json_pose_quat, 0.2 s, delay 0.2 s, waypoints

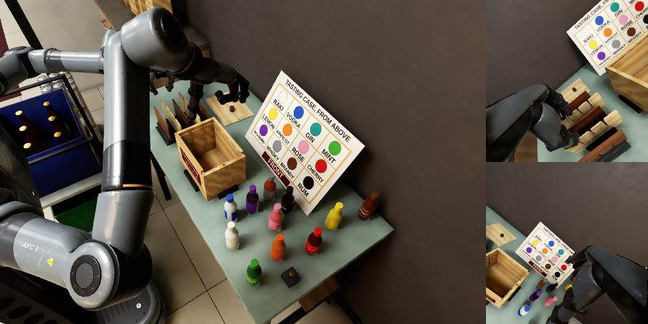R 559 -236 472, 0 0 -100, 100 0 0, 96, tips 17 -13 122, 29 106 123, 6 107 125, -13 40 67. L 588 223 216, 0 1 -100, -100 7 1, 33, tips 17 -19 124, 25 -68 125, 6 -68 125, -13 -40 67. Base. Camera 314 -704 911, 35 53 -77, 83 -56 -1
{"right": {"position": [0.559, -0.236, 0.472], "rotation": [0.000, -0.707, -0.707, 0.000], "gripper": 0.096, "thumb": [0.017, -0.013, 0.122], "index": [0.029, 0.106, 0.123], "middle": [0.006, 0.107, 0.125], "ring": [-0.013, 0.040, 0.067]}, "left": {"position": [0.588, 0.223, 0.216], "rotation": [0.002, -0.681, 0.732, 0.006], "gripper": 0.033, "thumb": [0.017, -0.019, 0.124], "index": [0.025, -0.068, 0.125], "middle": [0.006, -0.068, 0.125], "ring": [-0.013, -0.040, 0.067]}, "base": [0.000, 0.000, 0.000]}

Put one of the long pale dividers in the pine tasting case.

{"right": {"ring": [-0.013, 0.040, 0.066]}, "left": {"position": [0.591, 0.220, 0.140], "rotation": [0.003, -0.675, 0.738, 0.001], "gripper": 0.010, "thumb": [0.018, -0.035, 0.121], "index": [0.024, -0.056, 0.123], "middle": [0.006, -0.057, 0.123], "ring": [-0.013, -0.040, 0.065]}, "base": [-0.001, 0.000, 0.001]}
